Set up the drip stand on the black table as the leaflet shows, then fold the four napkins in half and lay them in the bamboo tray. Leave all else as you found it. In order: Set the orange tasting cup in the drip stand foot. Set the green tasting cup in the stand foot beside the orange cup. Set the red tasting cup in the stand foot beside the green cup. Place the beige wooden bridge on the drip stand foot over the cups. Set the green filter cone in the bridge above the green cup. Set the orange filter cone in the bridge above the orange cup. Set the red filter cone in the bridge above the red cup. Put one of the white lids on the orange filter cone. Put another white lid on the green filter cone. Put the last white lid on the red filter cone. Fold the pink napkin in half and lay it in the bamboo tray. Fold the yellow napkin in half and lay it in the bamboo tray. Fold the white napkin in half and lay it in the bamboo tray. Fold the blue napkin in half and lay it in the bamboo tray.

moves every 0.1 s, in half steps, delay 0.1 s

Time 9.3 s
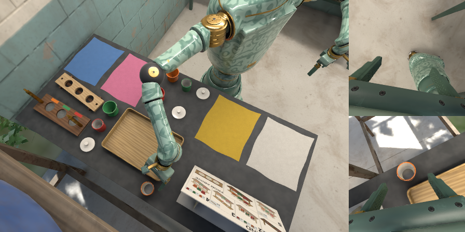C567 R468731268461582459428500569093e476656356 L692740421500600501414500449110e711674490

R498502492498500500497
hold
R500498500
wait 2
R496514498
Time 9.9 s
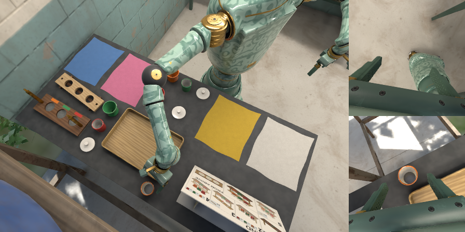C567 R467731267461582458428500569090e476656355 L692740421500600501414500449110e711674490

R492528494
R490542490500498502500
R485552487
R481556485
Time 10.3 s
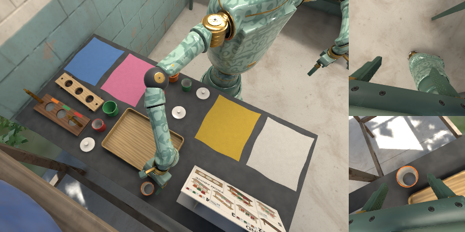C567 R465740265460582458427500569090e481659351 L692740421500600501414500449110e711674490

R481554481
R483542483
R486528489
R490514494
